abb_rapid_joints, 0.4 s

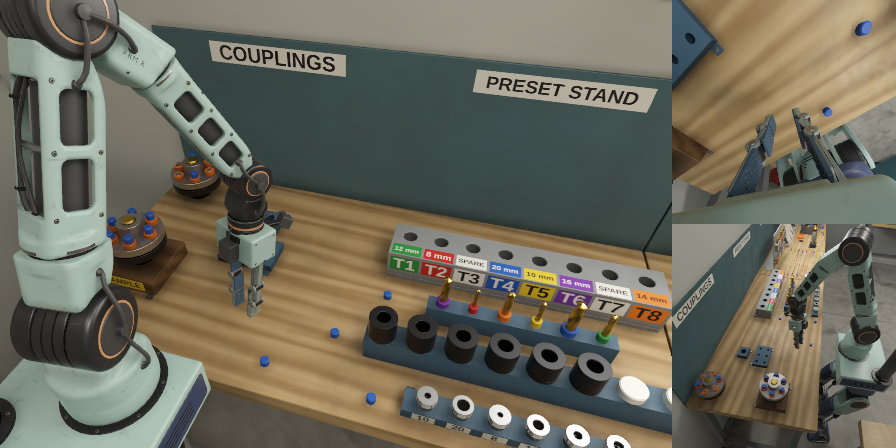R joints -6 19 -25 137 15 37 -9, 297 -72 77, -16 7 -99, -38 -92 -1, 32. Torso joints 405. Base. Camera -225 -414 797, 72 21 -66, 28 -96 -1
MoveAbsJ [-6.0,19.0,-24.6,136.6,15.1,36.8,-8.6], vmax, fine, tool0;
g_MoveTo 31.7;
Set_torso [405.3];
Set_base [0.0,0.0,0.0];

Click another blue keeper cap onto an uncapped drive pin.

MoveAbsJ [4.1,21.9,-30.1,141.3,21.3,33.3,-16.6], vmax, fine, tool0;
Set_base [0.1,0.1,0.0];
